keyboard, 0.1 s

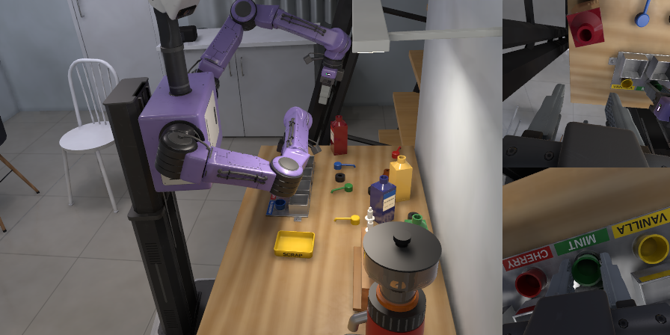R 37 864 1411, -25 97 7, 30 0 95, 36. L 203 672 1593, -21 98 7, -30 0 -95, 54. Base. Camera 905, -5 51 86, 100 10 0

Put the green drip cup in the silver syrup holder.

R> f1 x3
